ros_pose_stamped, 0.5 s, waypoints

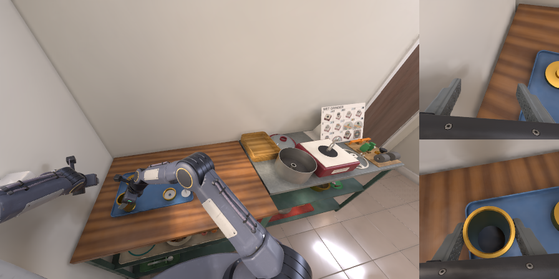R 487 325 80, 7 66 -75, 99 -10 0, 66. L 532 462 191, 53 37 -77, 28 -93 -25, 78. Base. Camera 57 -16 755, 75 -17 -64, -21 -98 0
right_pose: {position: {x: 0.4867, y: 0.3248, z: 0.0801}, orientation: {x: -0.694, y: -0.627, z: -0.264, w: 0.238}}
right_gripper: {position: 0.0655}
left_pose: {position: {x: 0.5317, y: 0.4619, z: 0.1915}, orientation: {x: -0.935, y: -0.096, z: -0.299, w: 0.165}}
left_gripper: {position: 0.0780}
base: {forward: 0.0000, left: 0.0000, turn_left: 0.000}

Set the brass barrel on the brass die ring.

right_pose: {position: {x: 0.4782, y: 0.2857, z: 0.1001}, orientation: {x: -0.741, y: -0.570, z: -0.280, w: 0.217}}
right_gripper: {position: 0.0521}
left_pose: {position: {x: 0.5310, y: 0.4618, z: 0.1918}, orientation: {x: -0.935, y: -0.096, z: -0.299, w: 0.165}}
base: {forward: -0.0001, left: 0.0001, turn_left: 0.000}
